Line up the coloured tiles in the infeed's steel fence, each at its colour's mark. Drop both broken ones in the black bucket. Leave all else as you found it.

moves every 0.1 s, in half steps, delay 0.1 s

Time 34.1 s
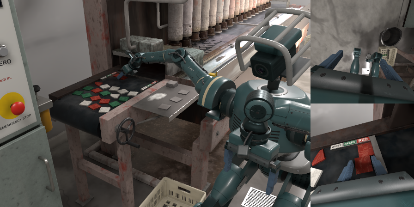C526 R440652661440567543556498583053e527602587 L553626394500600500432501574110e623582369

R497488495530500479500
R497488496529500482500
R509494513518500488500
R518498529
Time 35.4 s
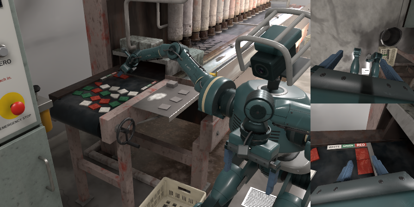C526 R440646661450565557556474579057e521591580 L553626394500600500432501574110e623582369

R453498410489512504500
R452502406486512503500
R452502406487512505500
R452504406487512505500
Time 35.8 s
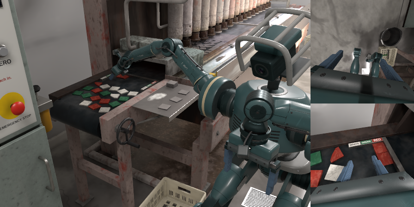C526 R431646643453569556563482575057e513583569 L553626394500600500432501574110e623582369

R452504406489512504500e463484448
R452504406488512502500
R454504407486512503500
R459504421487514505500
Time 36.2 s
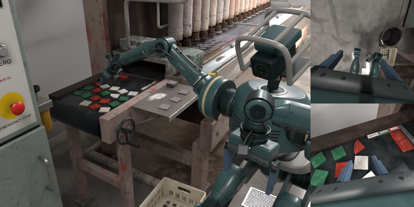C526 R421647623456572554570490570057e504579558 L553625394500600500432501574110e623582369

R469502439487514505500
R480502461488510502500
R490500480490508502500
R496500491495506503500
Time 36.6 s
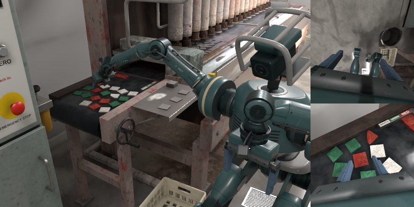C526 R414647610459576551577498564057e500579551 L553626394500600500432501574110e623582369

R497500496
hold
hold
hold
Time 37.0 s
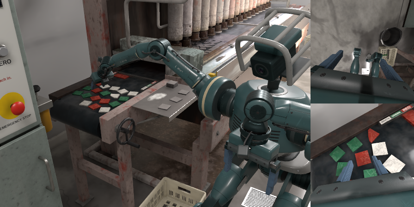C526 R413647609460576550579501562057e499579550 L553626394500600500432500574110e623582369

R495514507500500498500
R493530514
R494536511
R499526504
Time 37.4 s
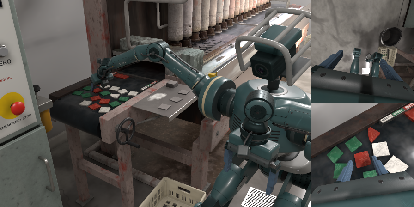C526 R412651611461577550579500562057e498582552 L553626394500600500432501574110e623582369

R500512500500498500500
hold
hold
R500502500500500500485
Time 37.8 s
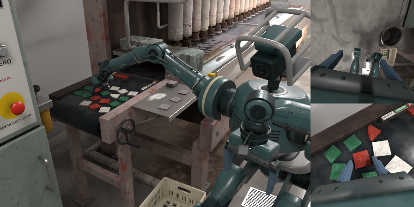C526 R412654611460577550578500562057e497584552 L553626394500600500432500574110e623582369

hold
hold
hold
R500502502
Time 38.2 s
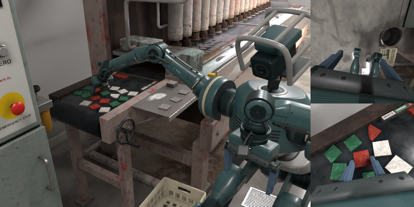C526 R412654611460577550578500562047e497584552 L553626394500600500432500574110e623582369

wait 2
R500488502
R505476505
R523466522500496500500
R547472541500492500500
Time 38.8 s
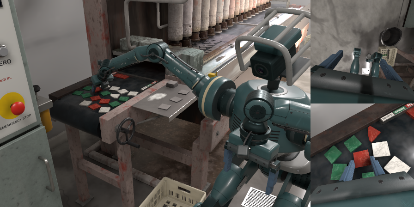C526 R413652611460577550578500562046e498583553 L553626394500600500432501574110e623582369

R567482558500488500500
R574490564500488500500
R577494568500488500500
R575498568500490500500
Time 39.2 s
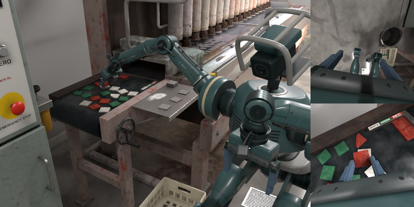C526 R425647622456577547573500568046e509577561 L553626394500600500432500574110e623582369

R575500566502490500500
R577500566502490500500
R577500566500488500500
R574502564500488500500
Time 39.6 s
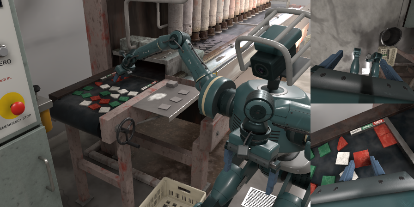C526 R440647635452576544567500574046e524576572 L553626394500600500432500574110e623582369

R565504556500488500500
R552502544500490500500
R532500528500490500500
R518500517500490500500
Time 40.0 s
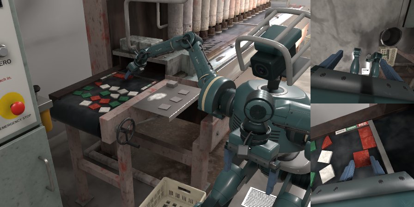C526 R454647647448576539561500579046e539581582 L553626394500600500432500574110e623582369

R507500507500492500500
R505500503
hold
hold
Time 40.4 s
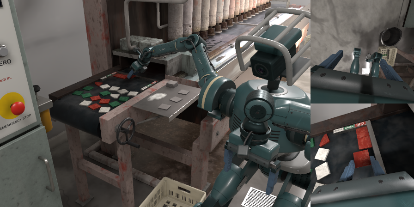C526 R456647649446576536556500583046e543584584 L553626394500600500432500574110e623582369

hold
R493512507
R486524513
R486530513
R491522508500500500500
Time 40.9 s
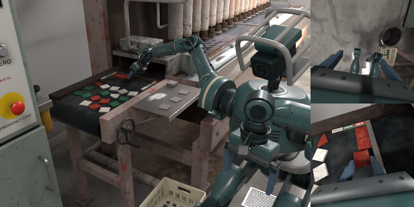C526 R455650651446576536556500583046e541587585 L553626394500600500432500574110e623582369

R491512508
R489506508500500500510
R491502506500500500507
hold
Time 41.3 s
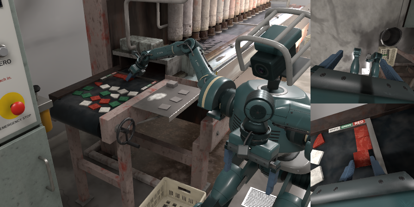C526 R453653653446576536556500583049e539590587 L553626394500600500432500574110e623582369

hold
R498498500502500498500
R489494504513500491500
R479490508525500483500
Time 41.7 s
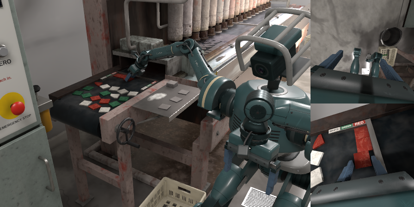C526 R453653653447577536556500583053e538591587 L553626394500600500432500574110e623582369

R480488504530500479500
R492488500529500482500
R509494514518500488500
R520498529
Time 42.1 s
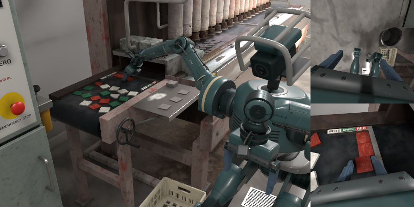C526 R449651654457575551555477580053e528585580 L553626394500600500432501574110e623582369

R517502525
hold
hold
hold
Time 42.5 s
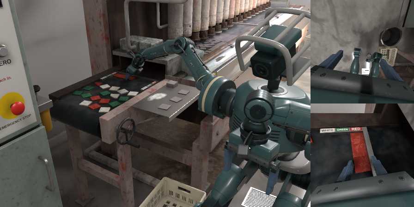C526 R452651658458574553554474580054e528586581 L553626394500600500432500574110e623582369

R497486495
R491474486500502500503
R478474462496508501500
R465486440492514502500
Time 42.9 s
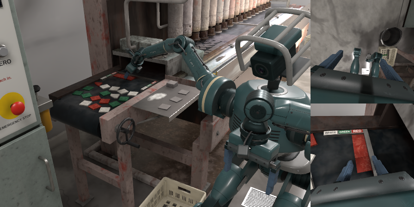C526 R451647656459574553555474579057e528584580 L553626394500600500432500574110e623582369

R456494423488518500500
R454498415488518500500
R453502412488518500500
R451504412488518502500
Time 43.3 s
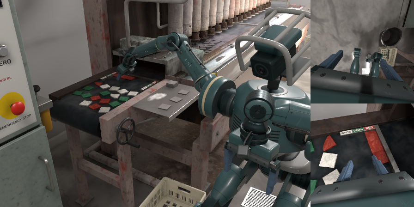C526 R442646640465578552565480573057e520578571 L553626394500600500432501574110e623582369

R451502412488518502500
R453502412486518501500
R453502412486516501500
R451504412488516502500
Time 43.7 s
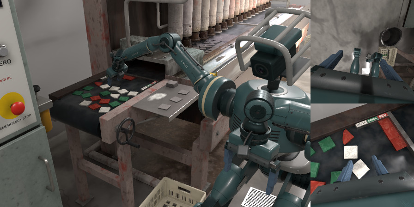C526 R432647621471582549574487566057e510575560 L553626394500600500432501574110e623582369

R451504412488518502500
R451502412488518500500
R454502414488518500500
R454504414486518501500
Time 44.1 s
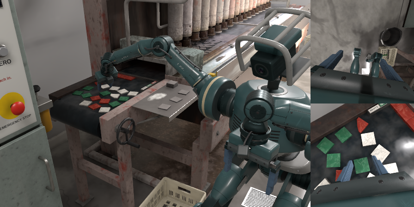C526 R422647603477586545582493556057e502576551 L553626394500600500432501574110e623582369

R460504424486518503500
R470504441488516502500
R480502461490514502500
R489502478492512500500
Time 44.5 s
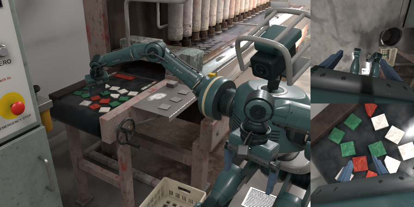C526 R415648588481589540589498546057e496580544 L553626394500600500432501574110e623582369

R494502491
R498500498496502501500
R500500500
hold
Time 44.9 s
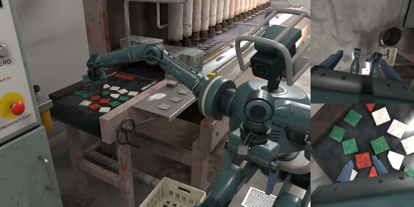C526 R414648587482591538591500542057e494582544 L553626394500600500432500574110e623582369

hold
hold
R497512507502502500500
R495526513
R495532513
